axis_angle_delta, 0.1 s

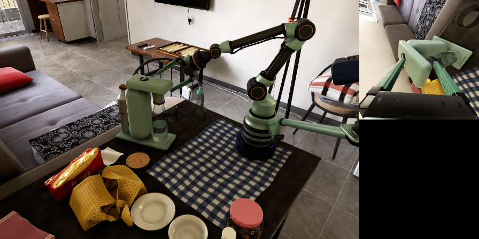R 393 -87 300, 79 -17 -59, -57 12 -81, 80. Camera 391 881 743, -5 -83 -55, -100 5 0

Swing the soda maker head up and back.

position: 0.0 0.0 3.2; rotation: -0.16 -0.99 0.00 4.5
